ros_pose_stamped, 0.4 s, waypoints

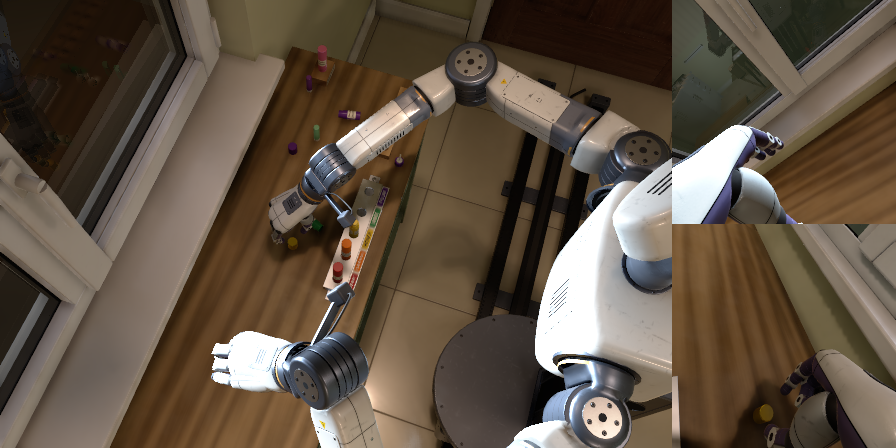R 645 -29 824, -1 0 -100, 71 71 -1, 23, tips 15 21 124, 15 73 126, 6 44 74, -10 40 66, -21 39 60. L 539 307 1171, 0 0 -100, -100 0 0, 96, tips 15 12 123, 21 -106 124, 4 -106 125, -13 -107 122, -28 -104 102. Base. Camera 380 467 2144, 13 -38 -92, -94 -33 1
right_pose: {position: {x: 0.6446, y: -0.0293, z: 0.8241}, orientation: {x: -0.382, y: -0.924, z: 0.002, w: 0.002}}
right_gripper: {position: 0.0227}
right_thumb: {thumb_x: 0.0148, thumb_y: 0.0208, thumb_z: 0.1243}
right_index: {index_x: 0.0149, index_y: 0.0732, index_z: 0.1255}
right_middle: {middle_x: 0.0064, middle_y: 0.0438, middle_z: 0.0739}
right_ring: {ring_x: -0.0100, ring_y: 0.0404, ring_z: 0.0663}
right_little: {little_x: -0.0214, little_y: 0.0390, little_z: 0.0595}
left_pose: {position: {x: 0.5392, y: 0.3069, z: 1.1711}, orientation: {x: 0.707, y: -0.707, z: -0.001, w: 0.000}}
left_gripper: {position: 0.0960}
left_thumb: {thumb_x: 0.0151, thumb_y: 0.0120, thumb_z: 0.1231}
left_index: {index_x: 0.0211, index_y: -0.1057, index_z: 0.1242}
left_middle: {middle_x: 0.0040, middle_y: -0.1062, middle_z: 0.1253}
left_ring: {ring_x: -0.0125, ring_y: -0.1069, ring_z: 0.1215}
left_little: {little_x: -0.0281, little_y: -0.1044, little_z: 0.1022}
base: {forward: 0.0000, left: 0.0000, turn_left: 0.000}

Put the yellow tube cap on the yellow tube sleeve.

right_pose: {position: {x: 0.6477, y: -0.0280, z: 0.7943}, orientation: {x: -0.383, y: -0.924, z: 0.000, w: -0.001}}
right_gripper: {position: 0.0228}
right_thumb: {thumb_x: 0.0149, thumb_y: 0.0208, thumb_z: 0.1243}
right_index: {index_x: 0.0148, index_y: 0.0729, index_z: 0.1255}
right_middle: {middle_x: 0.0064, middle_y: 0.0439, middle_z: 0.0743}
right_little: {little_x: -0.0211, little_y: 0.0390, little_z: 0.0600}
left_pose: {position: {x: 0.5388, y: 0.3066, z: 1.1712}, orientation: {x: 0.707, y: -0.707, z: 0.000, w: 0.000}}
base: {forward: 0.0000, left: 0.0001, turn_left: 0.000}
